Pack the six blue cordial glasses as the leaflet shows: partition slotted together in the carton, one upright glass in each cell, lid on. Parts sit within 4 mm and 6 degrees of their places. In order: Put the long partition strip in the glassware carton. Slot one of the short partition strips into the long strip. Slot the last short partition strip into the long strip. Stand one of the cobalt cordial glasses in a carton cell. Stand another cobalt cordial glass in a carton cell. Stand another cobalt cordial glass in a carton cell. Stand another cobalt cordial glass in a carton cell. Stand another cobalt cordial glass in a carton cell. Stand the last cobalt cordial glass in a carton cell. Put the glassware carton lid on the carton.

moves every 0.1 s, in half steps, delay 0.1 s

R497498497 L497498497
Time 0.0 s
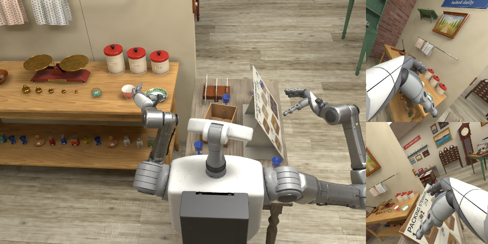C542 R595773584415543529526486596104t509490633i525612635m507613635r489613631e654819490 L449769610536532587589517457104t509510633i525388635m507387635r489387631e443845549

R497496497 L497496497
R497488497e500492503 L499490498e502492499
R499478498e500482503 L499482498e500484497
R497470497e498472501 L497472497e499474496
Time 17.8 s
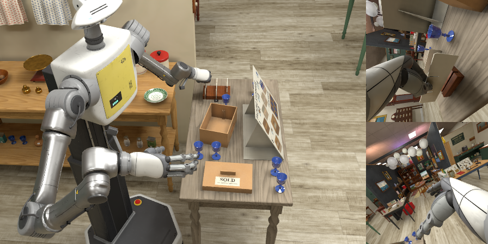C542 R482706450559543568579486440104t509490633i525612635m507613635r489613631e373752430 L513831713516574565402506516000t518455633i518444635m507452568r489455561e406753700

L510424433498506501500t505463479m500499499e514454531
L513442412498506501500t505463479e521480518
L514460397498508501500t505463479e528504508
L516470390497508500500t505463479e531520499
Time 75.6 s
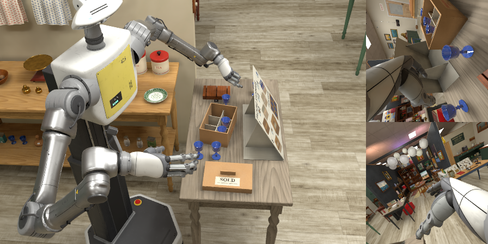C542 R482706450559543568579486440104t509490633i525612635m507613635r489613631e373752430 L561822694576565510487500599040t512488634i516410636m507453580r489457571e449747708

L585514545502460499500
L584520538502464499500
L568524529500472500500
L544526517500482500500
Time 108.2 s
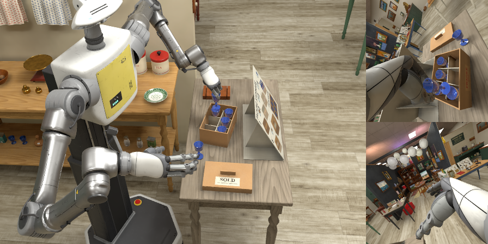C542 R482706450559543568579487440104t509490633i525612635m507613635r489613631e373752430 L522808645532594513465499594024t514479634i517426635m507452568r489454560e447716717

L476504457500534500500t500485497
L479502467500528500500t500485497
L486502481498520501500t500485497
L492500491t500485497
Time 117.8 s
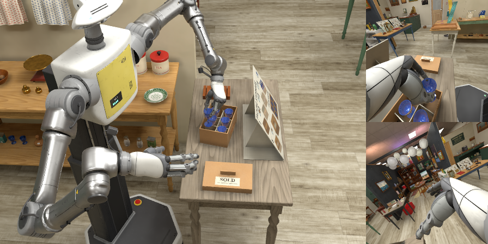C542 R482706450559543568579487440104t509490633i525612635m507613635r489613631e373751430 L513814620457588482456496590024t514479634i516426635m507452567r489454560e488711704

L498562501t500486497
L498566501t500486498
L497566503t500486498
L498554501t500486498
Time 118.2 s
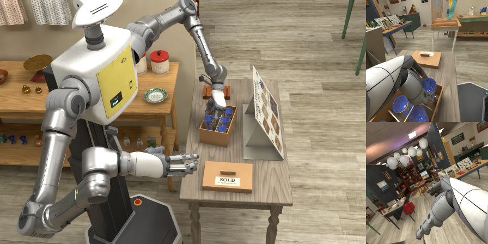C542 R482706450559543568579486440104t509490633i525612635m507613635r489613631e373751430 L513827620457588482456497590024t514479634i516426635m507452567r489454560e487724703

L498536501t500485497
L498522501t500485497
L498516501t500485497
L498512501t500493499i501507499
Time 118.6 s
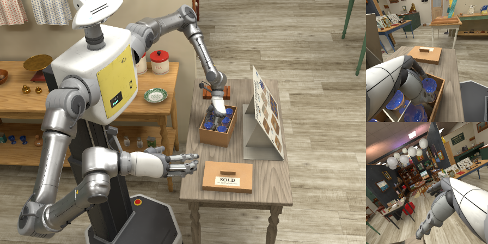C542 R482706450559543568579487440104t509490633i525612635m507613635r489613631e373751430 L513835620457589483456497590024t514479634i516426635m507452567r489454560e486730702

L497506500t500501500i500501500
L497502500i500499500
Lt500501500
Li500499500
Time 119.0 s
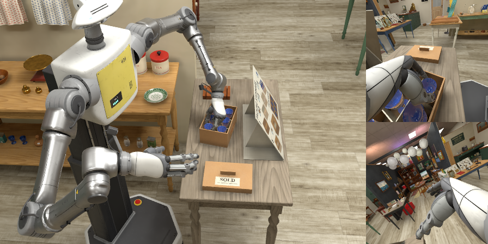C542 R482706450559543568579487440104t509490633i525612635m507613635r489613631e373751430 L513836620457589483456497590027t513481634i516424636m507452567r489454560e486731701

L498498501t500501500i500499500
Lt499504500i500496500
hold
Lt500502500i500496500m500501503r500501502
Lt500499500i500497500m500501506r500501506
Lt500497500m500501506r500502506
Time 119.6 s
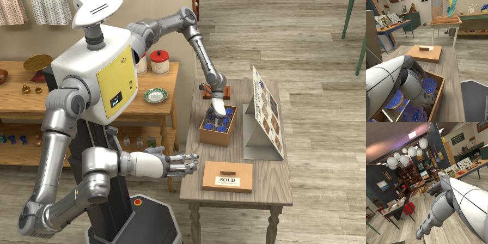C542 R482706450559543568579487440104t509490633i525612635m507613635r489613631e373752430 L513836620457589483456497590032t513484634i516420636m507452569r489454561e486731701

L501498502t500501500i501495500m500500507r500501506
L505496503t500501500i501494500m500500506r500501505
L507486505i501494500m500500505
L504474502
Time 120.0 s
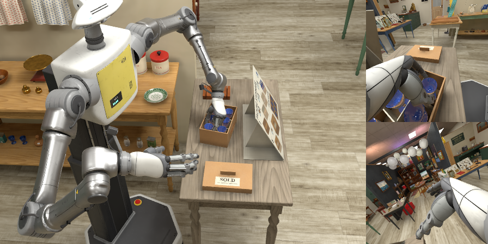C542 R482706450559543568579486440104t509490633i525612635m507613635r489613631e373752430 L514836620457589483456497590033t513484634i516416636m507453578r489456569e486730702

L500460494502502499500t501496500i500505500m500500502r500500501
L501446483503504492500t501492500i499510500r500500501
L505448466507510483500t502490500i500512500
L506462447509514474500t500497500i500504500
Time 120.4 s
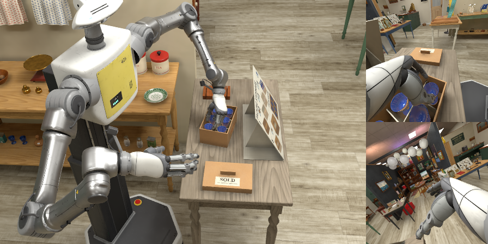C542 R482706450559543568579486440104t509490633i525612635m507613635r489613631e373751430 L515827618460591485458496591025t514478634i516421636m507453580r489456571e489722702

L506476431508518469500t500496499i501505499m500500499r500500499
L502484426508518467500t500501500i500502500m499500500r500501500
L503492428507518465500t500498500i499504500
L505496429505518463500t500497500i499502500r500500501
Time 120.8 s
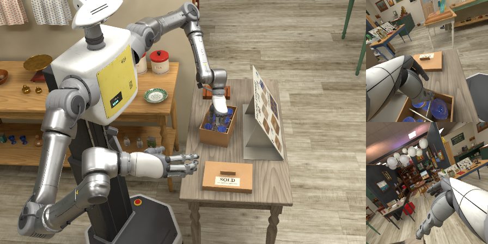C542 R482706450559543568579487440104t509490633i525612635m507613635r489613631e373751430 L517823605479598495469498595019t514475634i517426635m507453580r489457571e489731700

L506500428505518463500t501496500
L509502431505518463500t500498500i500504500
L510504433502518463500t500494499i501509498m500500498r500500498
L509504434502518463500t500499500i500501500m500500501r501500500
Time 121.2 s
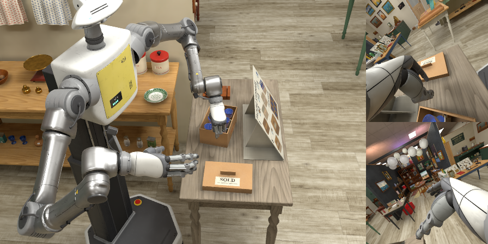C542 R482706450559543568579487440104t509490633i525612635m507613635r489613631e373751430 L520823590504600500482500598014t515471634i516429635m506453580r489457571e487749693

L509508434501518465500i500497500m500500501r500500501
L509508434500518463500r500500501
L510512435497520463500
L508512437497520463500
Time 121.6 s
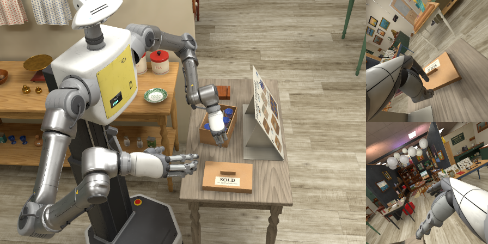C542 R482706450559543568579487440104t509490633i525612635m507613635r489613631e373751430 L523825576530596499495503600013t515470634i517429635m506453580r489457572e485764683

L508516437495518464500
L508520437495518464500
L510524438494518466500
L511532440492518467500
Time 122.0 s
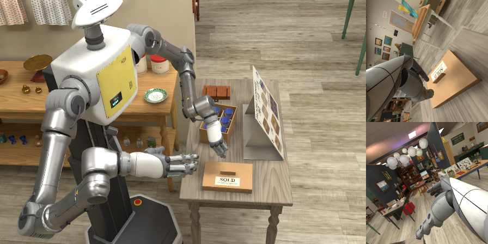C542 R482706450559543568579487440104t509490633i525612635m507613635r489613631e373751430 L527828562552585491510505599013t515470634i517428635m506453580r489457572e481776673

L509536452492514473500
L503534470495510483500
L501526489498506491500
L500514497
